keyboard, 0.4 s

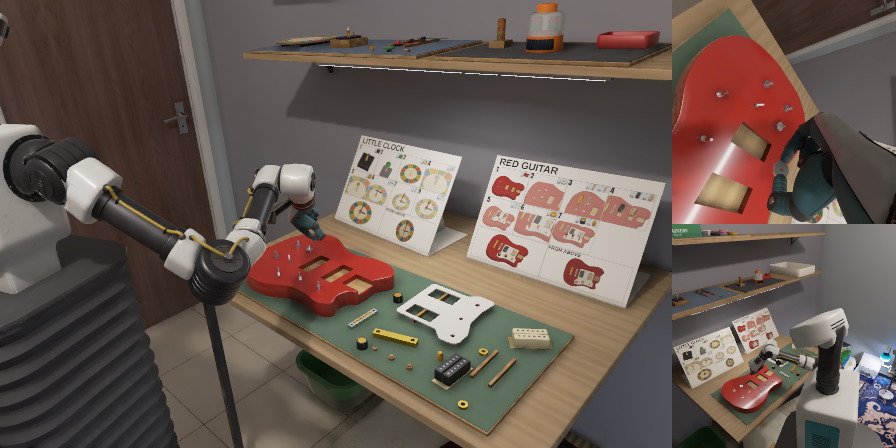R -98 583 1206, 44 89 13, -56 17 81, 10, tips 16 25 107, 19 54 108, 7 45 63, -10 43 56, -22 41 50. Base. Camera 1504, -3 41 91, 100 8 0

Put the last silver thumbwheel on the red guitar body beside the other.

> a63 f10 w37 k10 q14 j21 x10
